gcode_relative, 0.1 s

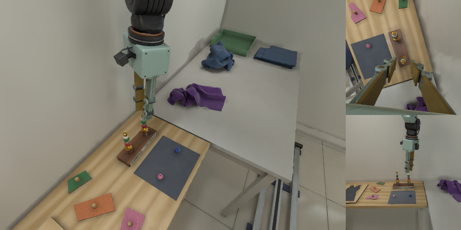R 848 -260 173, 5 12 -99, 90 -43 0, 45. Camera 571 47 585, 31 -60 -73, -86 -50 5

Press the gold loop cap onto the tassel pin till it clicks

G91 G1 X-3.2 Y-6.4 Z15.6 A0.0 B0.0 C0.0 S84.9
